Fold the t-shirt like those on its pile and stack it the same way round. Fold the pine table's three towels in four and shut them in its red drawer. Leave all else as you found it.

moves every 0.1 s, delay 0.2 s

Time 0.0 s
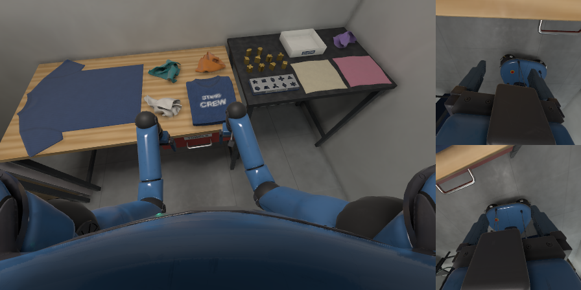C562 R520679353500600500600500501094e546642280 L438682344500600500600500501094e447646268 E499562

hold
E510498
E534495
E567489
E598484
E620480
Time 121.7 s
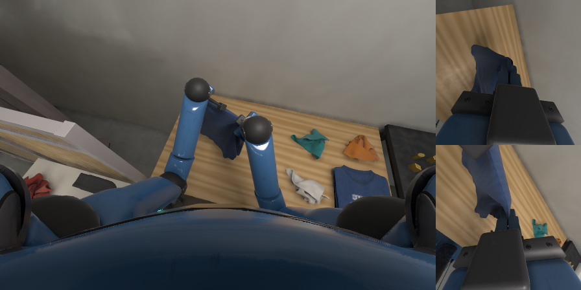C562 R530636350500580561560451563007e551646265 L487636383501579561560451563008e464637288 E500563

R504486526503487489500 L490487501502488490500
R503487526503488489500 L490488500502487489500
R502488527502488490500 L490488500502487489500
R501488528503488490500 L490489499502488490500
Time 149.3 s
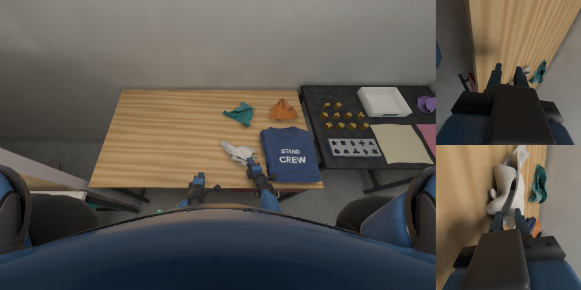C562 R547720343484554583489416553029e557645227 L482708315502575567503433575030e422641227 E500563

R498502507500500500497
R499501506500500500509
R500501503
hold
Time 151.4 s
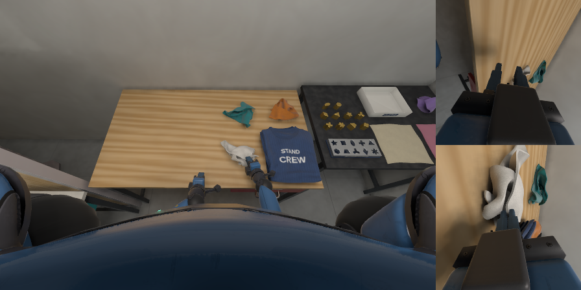C562 R546721346484554582489416553006e557646231 L482708315502575567503433575030e422641227 E500563

hold
R500499500500500500490
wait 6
R498495501499500500500 L497497502500500499500
R496488502498500500500 L494494505499501497504
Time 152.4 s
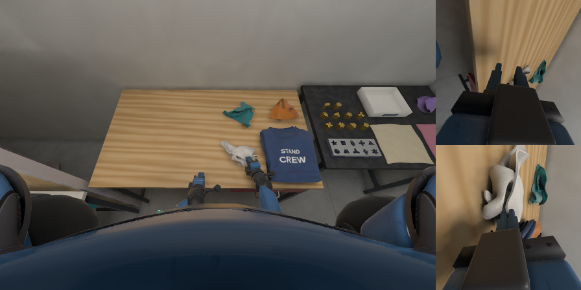C562 R546721346484554582489416553005e557646230 L482708315502575567503433575030e422641227 E500563

R495481503496500500500 L492491508499501495500
R494475505495501499500 L490489511499501493508
R493469507494501499500 L488487513499502492500
R493465508493501499500 L487485515499502492503
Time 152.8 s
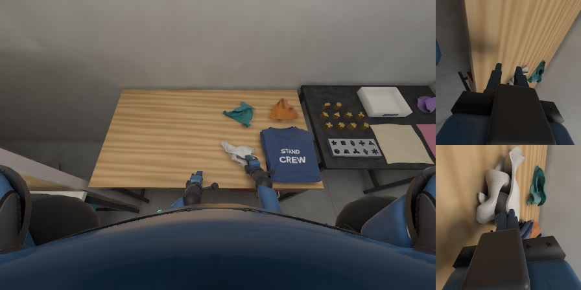C562 R545715347484558580489419557005e558645228 L479705318507575565499434576038e425639220 E500563

R492464509493501499500 L488486515499503492500
R492463510494501499500 L490487515500504492500
R491463511495500499500 L492488515501505492500
R491463511496500500500 L493489515501506493504
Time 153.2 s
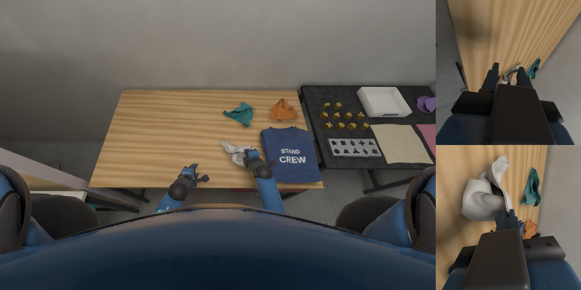C562 R541699351487566574488425565005e560646230 L474700324519575563494436577041e438639213 E500563

R491463512496500500500 L493490514501506494500
R491464512496500499500 L494490513502507494500
R490464512496500499500 L495492512502507493500
R491463513497500500500 L495492513501507493504
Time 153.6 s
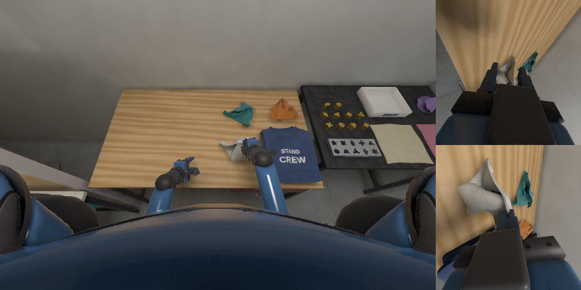C562 R537680356488571569487430570005e559647238 L470694331534570562494435576045e448641216 E500563

R492463513497500500500 L496492513501507494500
R491463513496500499500 L498492512501506494500
R491463513497500499500 L500493512501506494500
R492463512498500500500 L500494512502506494504
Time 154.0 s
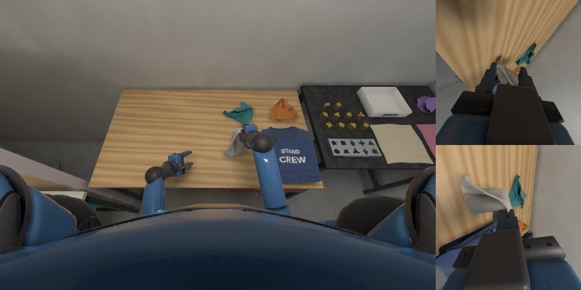C562 R534666361488574566487433573005e557648251 L469691336546565560495434575049e453644223 E500563

R492463512498500500500 L501494513502506494500
R492462512 L502493513502505494500
R492462513 L502494512502505494500
R492463513 L502495512502505494505
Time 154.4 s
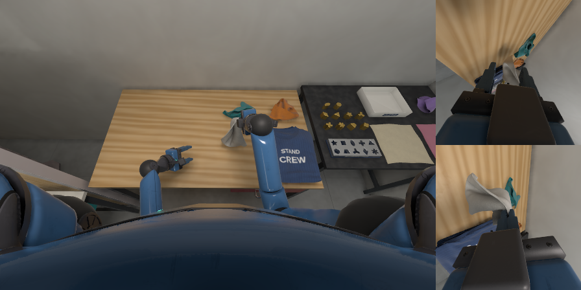C562 R530649367489577563487436575005e553646266 L469688342557559557496433574053e453646232 E500563

R493463512 L502495512502505495500
R493462512 L502495512502505495500
R493465511 L502496511502505495500
R494470510 L502496510502504495500
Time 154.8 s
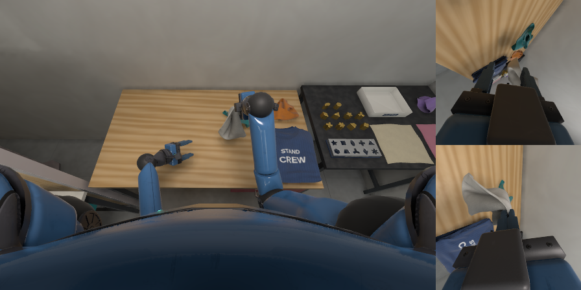C562 R527632372489577563487436576004e548641281 L470686347567552554495431572058e452647240 E500563

R496478508 L502497507502503496500
R497484505 L502498504501502498503
R499491502 L501499502
R500497500 L501499500
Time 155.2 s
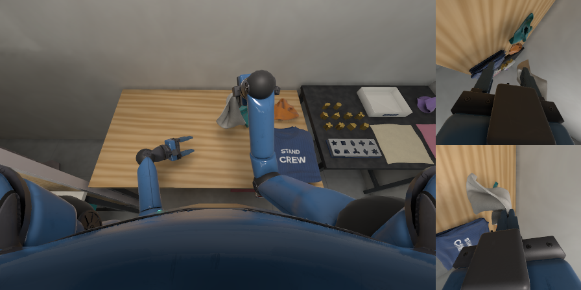C562 R524621376489577563487436576004e545637291 L471684351573545551495429570058e450647245 E500563

hold
L500500499501500500503
L500500500
hold
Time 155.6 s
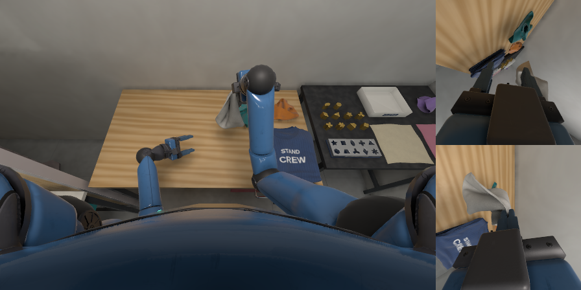C562 R524619377489577563487436576004e545636291 L471684352573545551495429570061e450647246 E500563

hold
hold
hold
hold
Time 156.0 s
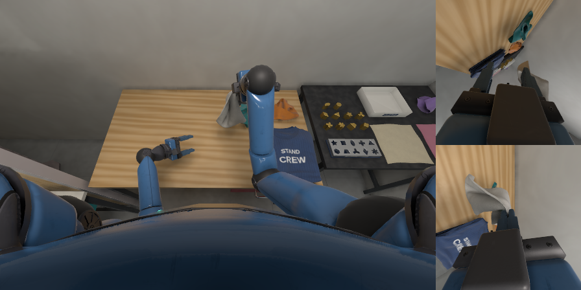C562 R524619377489577563487436576004e545636291 L471684352573545551495429570061e450647245 E500563

hold
hold
hold
hold
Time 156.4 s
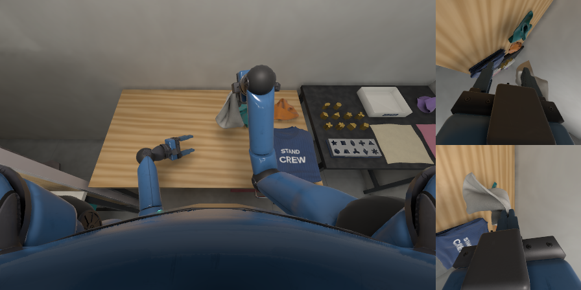C562 R524619377489577563487436576004e545636291 L471684352573545551495429570061e450647245 E500563

hold
hold
hold
hold
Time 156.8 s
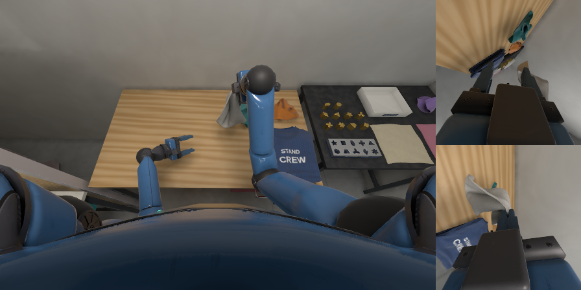C562 R524619377489577563487436576004e545636291 L471684352573545551495429570061e450647245 E500563

hold
hold
hold
hold
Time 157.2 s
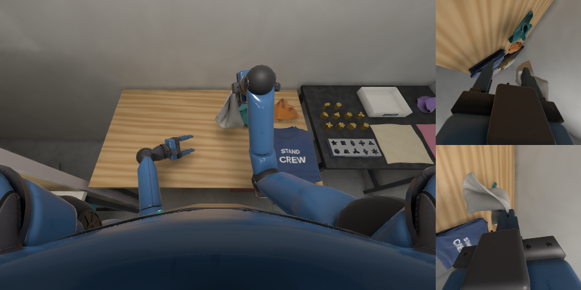C562 R524619377489577563487436576004e545636291 L471684352573545551495429570061e450647245 E500563

hold
hold
hold
hold
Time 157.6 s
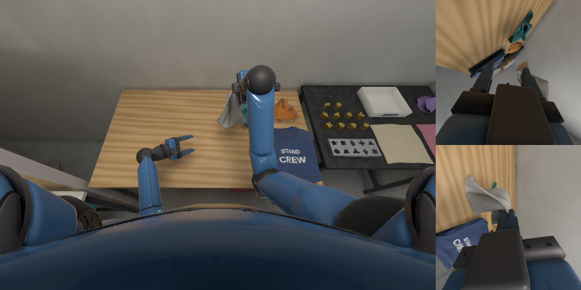C562 R524619377489577563487436576004e545636291 L471684352573545551495429570061e450647245 E500563

hold
hold
hold
hold
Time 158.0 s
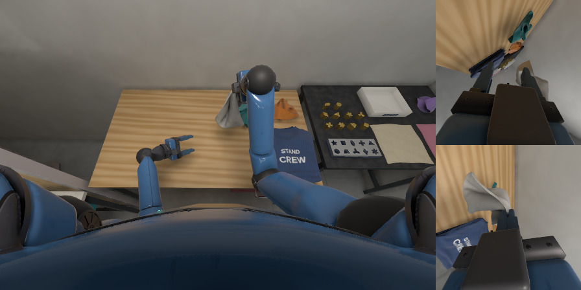C562 R524619377489577563487436576004e545636291 L471684352573545551495429570061e450647245 E500563

hold
hold
hold
hold
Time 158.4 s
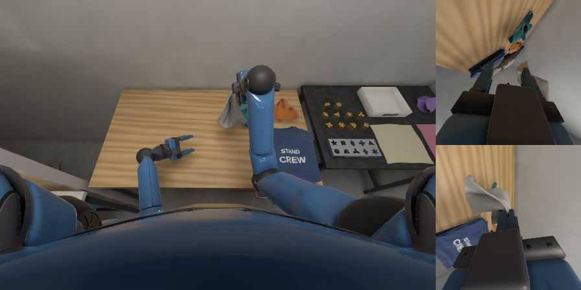C562 R524619377489577563487436576004e545636291 L471684352573545551495429570061e450647245 E500563

hold
hold
hold
hold
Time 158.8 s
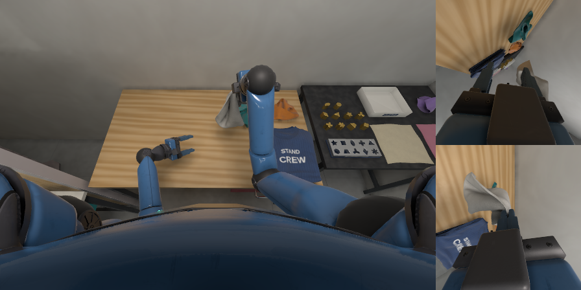C562 R524619377489577563487436576004e545636291 L471684352573545551495429570061e450647245 E500563

hold
hold
hold
hold
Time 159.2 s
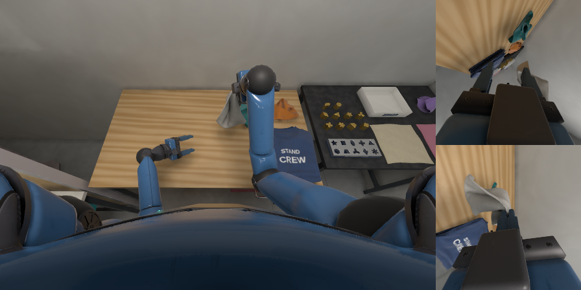C562 R524619377489577563487436576004e545636291 L471684352573545551495429570061e450647245 E500563

hold
hold
hold
hold
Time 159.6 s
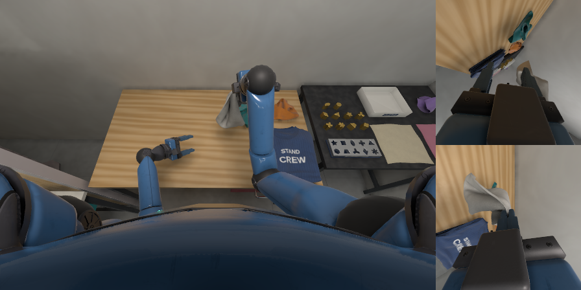C562 R524619377489577563487436576004e545636291 L471684352573545551495429570061e450647245 E500563

hold
hold
hold
hold
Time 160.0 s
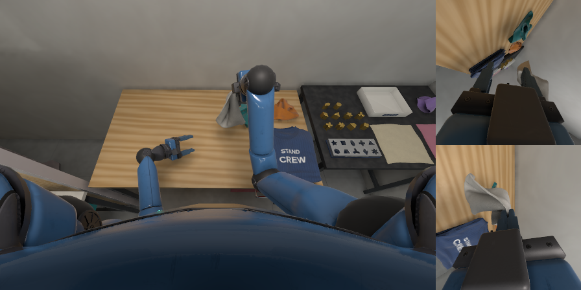C562 R524619377489577563487436576004e545636291 L471684352573545551495429570061e450647245 E500563

hold
hold
hold
hold
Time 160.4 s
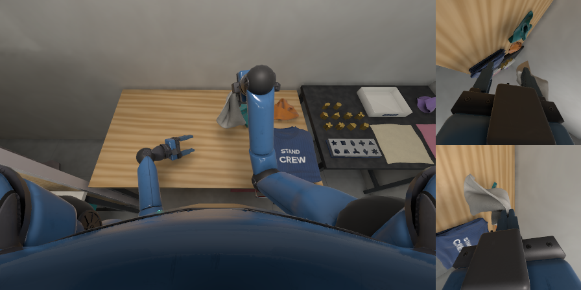C562 R524619377489577563487436576004e545636291 L471684352573545551495429570061e450647245 E500563

hold
hold
hold
hold
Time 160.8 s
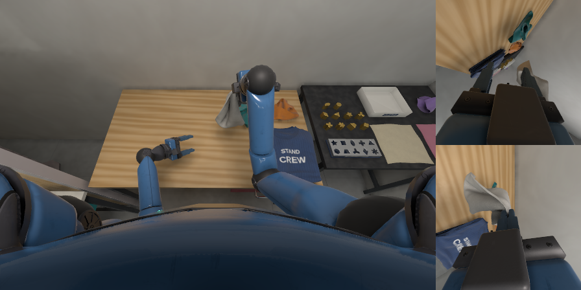C562 R524619377489577563487436576004e545636291 L471684352573545551495429570061e450647245 E500563

hold
hold
hold
hold
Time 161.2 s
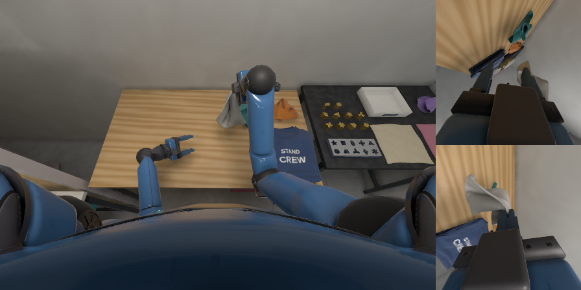C562 R524619377489577563487436576004e545636291 L471684352573545551495429570061e450647245 E500563

hold
hold
hold
hold
